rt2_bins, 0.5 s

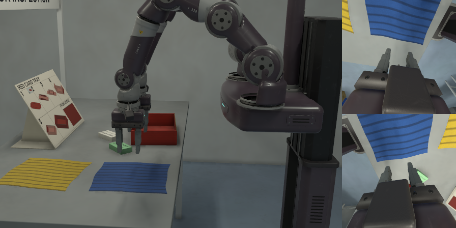R 442 -113 147, 0 0 -100, 100 -1 0, 47. L 441 104 147, 0 -1 -100, -100 0 0, 46. Base. Camera 256 1286 580, 5 -96 -26, -100 -5 1

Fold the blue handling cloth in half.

0 133 118 72 128 129 132 129 133 120 73 129 127 131 131 128 128 128
